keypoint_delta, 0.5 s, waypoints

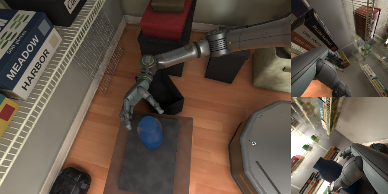R -67 608 237, 40 0 -92, -92 0 -40, 111, tips 18 -9 148, 25 119 150, 5 121 149, -15 121 145, -33 120 124. L 390 568 -356, -88 -12 46, 46 -1 89, 114, tips 18 13 147, 25 -124 148, 5 -125 149, -15 -125 145, -33 -123 122. Camera 1138, -9 88 46, 99 10 0

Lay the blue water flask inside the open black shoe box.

R529517433484500492516500506t500511500i500492500m500491500r500490500l500495503 L500500500500500500500500500
